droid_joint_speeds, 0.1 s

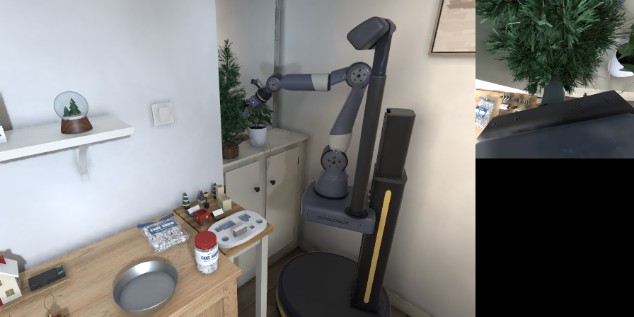R joints -4 -4 94 -10 45 14, 500 6 352, 71 -7 -70, -10 -99 -1, 0. Torso joints 447. Base. Camera -36 1227 648, 40 -84 -37, -91 -42 -2

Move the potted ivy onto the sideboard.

[0.13, 0.14, -0.07, 0.11, -0.09, -0.16, 1.00, 0.000, 0.000, 0.000, 0.00]
